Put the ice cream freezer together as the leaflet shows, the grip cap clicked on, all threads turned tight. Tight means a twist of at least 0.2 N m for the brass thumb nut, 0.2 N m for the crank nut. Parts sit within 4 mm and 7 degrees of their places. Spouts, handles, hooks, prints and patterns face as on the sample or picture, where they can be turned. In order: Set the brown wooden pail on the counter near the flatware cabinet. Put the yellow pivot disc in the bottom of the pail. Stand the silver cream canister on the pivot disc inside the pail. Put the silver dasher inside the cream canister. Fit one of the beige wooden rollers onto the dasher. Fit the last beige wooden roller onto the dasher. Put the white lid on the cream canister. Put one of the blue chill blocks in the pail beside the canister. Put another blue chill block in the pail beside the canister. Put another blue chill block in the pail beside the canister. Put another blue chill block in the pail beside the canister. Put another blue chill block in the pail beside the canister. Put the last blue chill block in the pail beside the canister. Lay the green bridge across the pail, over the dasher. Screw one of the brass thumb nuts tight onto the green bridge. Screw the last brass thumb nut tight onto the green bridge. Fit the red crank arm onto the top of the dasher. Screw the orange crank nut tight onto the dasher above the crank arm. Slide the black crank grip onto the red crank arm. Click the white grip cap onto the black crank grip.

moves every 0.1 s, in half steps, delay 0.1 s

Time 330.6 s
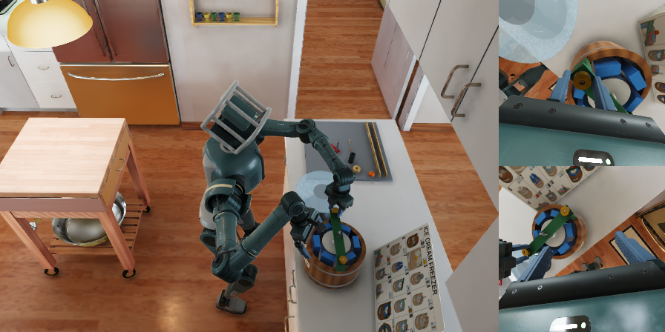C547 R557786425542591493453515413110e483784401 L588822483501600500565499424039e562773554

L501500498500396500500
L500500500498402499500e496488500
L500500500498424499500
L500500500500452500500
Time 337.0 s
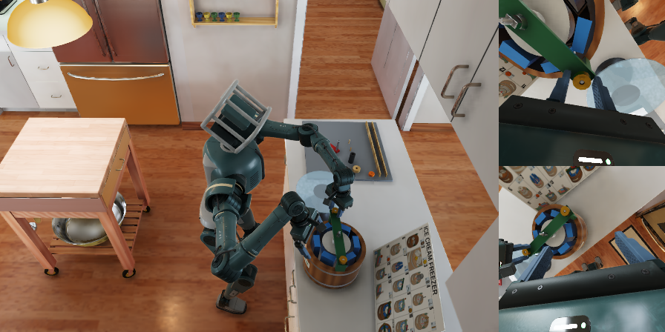C547 R557786425541591493453515413110e483783401 L588822483501600500440501580039e565779554

L500500500499394502500
L500500500498394499500
L500500500498392499500e497494501
L500500500500394500500
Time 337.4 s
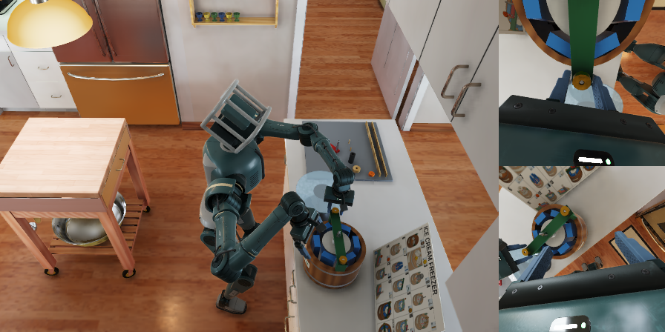C547 R557787425541591493453515413110e483783401 L588822483501600500401501515039e565778554

L500498500499394502500
L498500499497394501500e497490501
L499500502498394499500
L500500500500394500500
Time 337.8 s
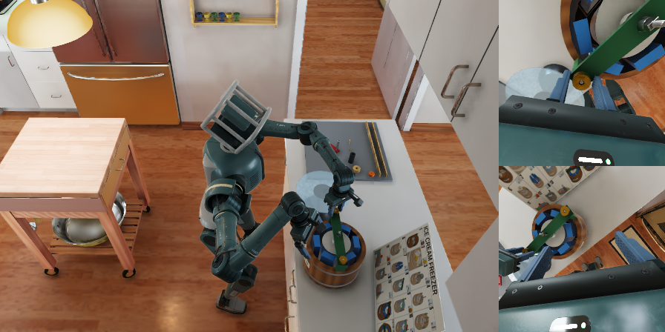C547 R557787425541591493453515413110e483784401 L588822483501600500420501440039e564776554

L500500500500394500500
L500500500500392500500e498490499
L500500500498394499500
L500500500498394499500
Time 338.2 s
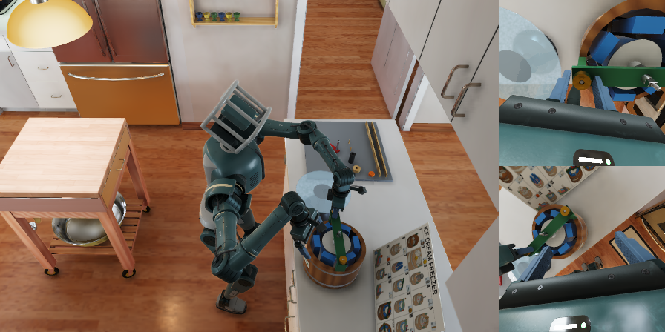C547 R557786425542591493453515413110e483784401 L588822483501600501486501401039e563775553

L500502500497394501500e496492500
L500500500497394501500
L500498500500394500500
L500498500500394500500e495488497
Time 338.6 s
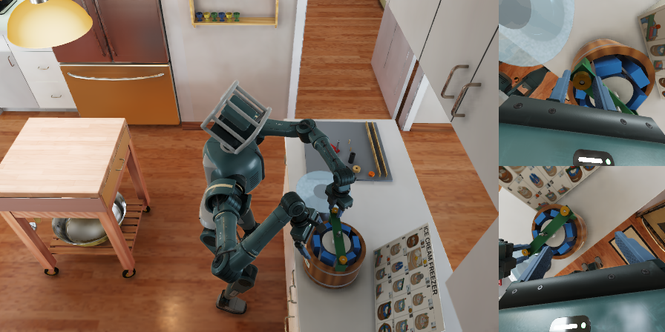C547 R557787425541591493453515413110e483784401 L588822483501600500560500420039e563773554

L500500500500396500500
L500500500498402499500
L500500500498424499500
L502500501500450500500
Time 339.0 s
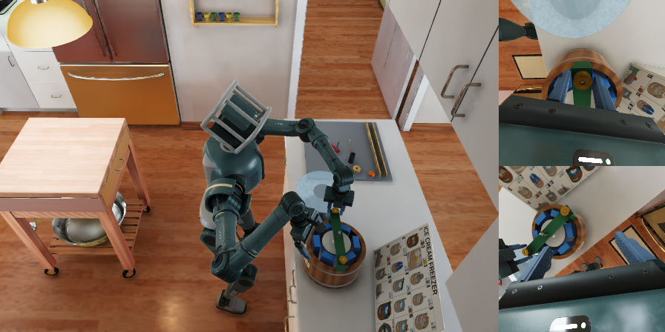C547 R557787425542591493453515413110e483784401 L588822483501600500598499481039e562771553

L502500501500474500500e495494497
hold
hold
L498500499500502500482
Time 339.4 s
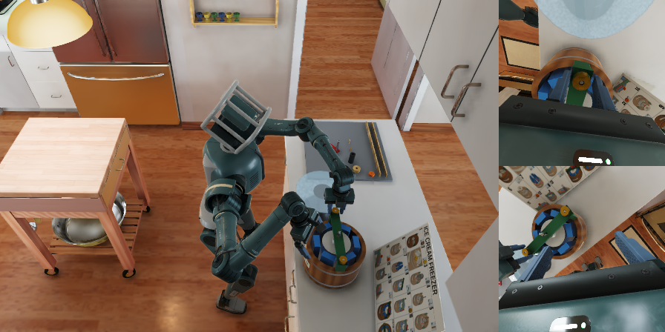C547 R557787425541591493453515413110e483784401 L589822483501600500600499498039e561770553

hold
hold
hold
L500500500500502500500
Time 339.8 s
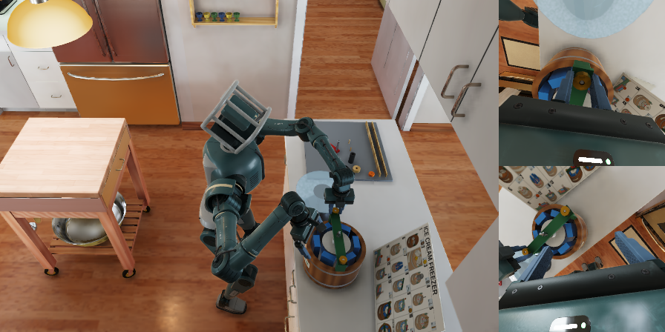C547 R557786425542591493453515413110e483784401 L588822483501600500600499497029e561770553

L500500500500516500491
L500500500500534500500
L500500500500562500500
L500500500502586501500
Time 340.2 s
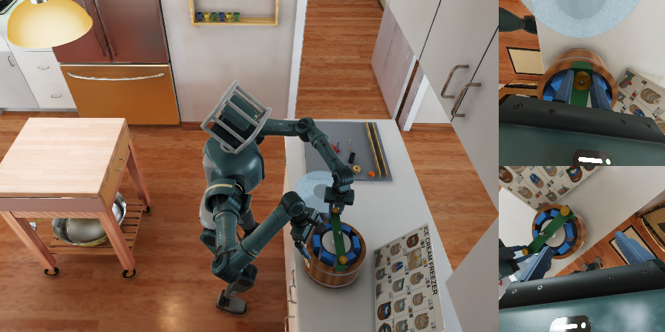C547 R557787425541591493453515413110e483784401 L588822483501600500598499479029e561771553

L500500500502600501500e503506499
L500500500502606501500
L500500500502606501500
L500500500502604501500
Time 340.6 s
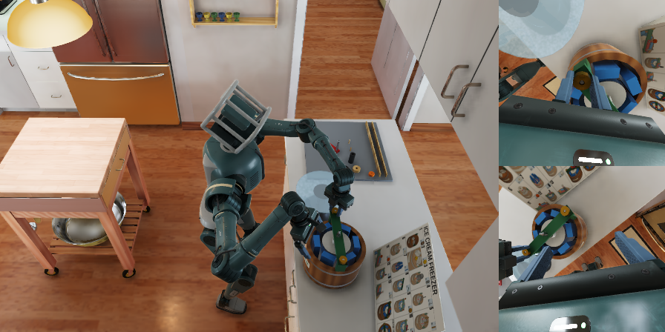C547 R557786425542591493453515413110e483784401 L588822483501600500557499418029e562773554

L500500500502606501500e501506498
L500500500502608501500
L500500500502606501500
L500500500502604501500
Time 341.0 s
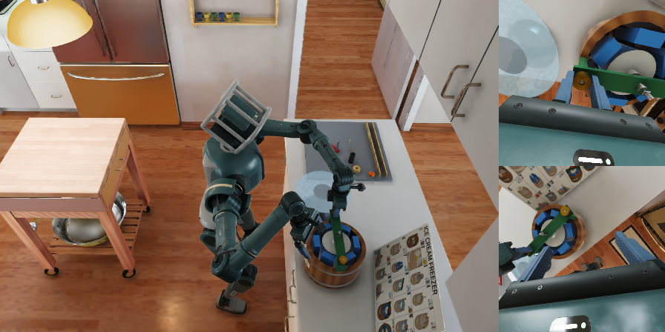C547 R557787425541591493453515413110e483784401 L588822483501600499483500401029e563775554

L500500500503606499500e499502497
L500500500503608499500
L500500500503606499500
L500500500503606499500
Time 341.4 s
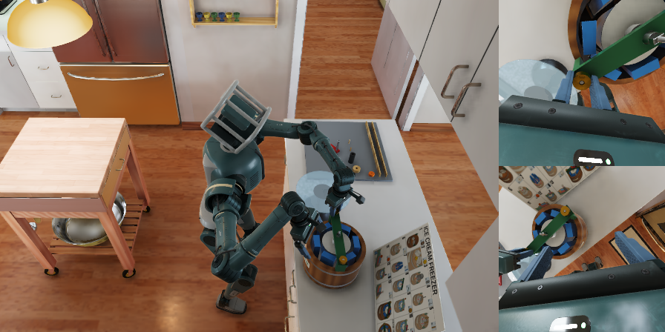C547 R557786425542591493453515413110e483784401 L588822483500600499418500442029e564776554

L500500500503606499500e499502497
L500500500503608499500
L500500500501606498500
L500500500501606498500
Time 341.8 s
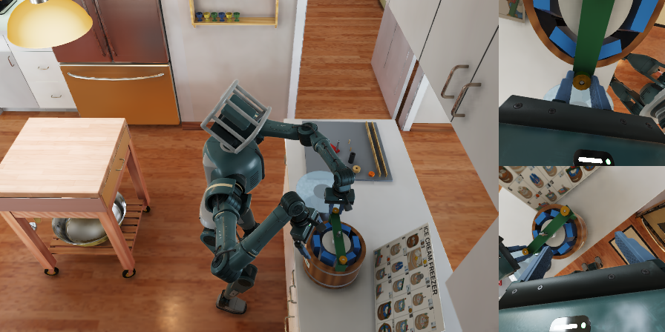C547 R557787425542591493453515413110e483783401 L588822483500600500401500516029e564778554

L500500500501608498500e500502500
L500500500501606498500
L500500500501606498500
L500500500500606500500e502502501
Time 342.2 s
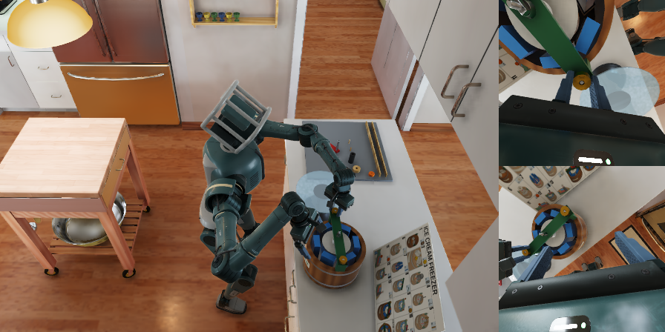C547 R557787425541591493453515413110e483784401 L588822483501600500443500582029e565779553

L500500500500606500500
L500500500500606500500
L500500500502604501500
L500500500502606501500e499500497
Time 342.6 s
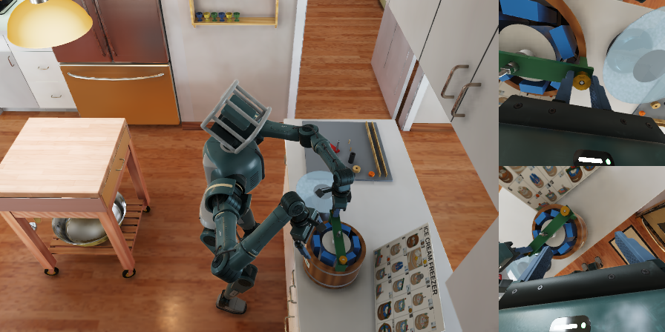C547 R557787425542591493453515413110e483784401 L588822483501600500517500599029e565780554

L500500500502604501500
L500500500503598499500
L500500500501574498500
L500500500501550498500
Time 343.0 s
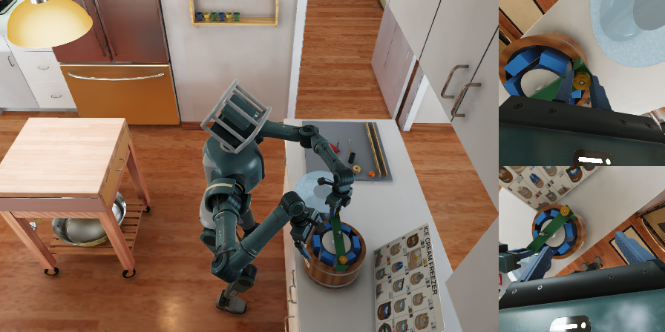C547 R557787425541591493453515413110e483783401 L588822483500600500578500562029e565781554

L500500500500526500500
hold
hold
L500500500500500500511
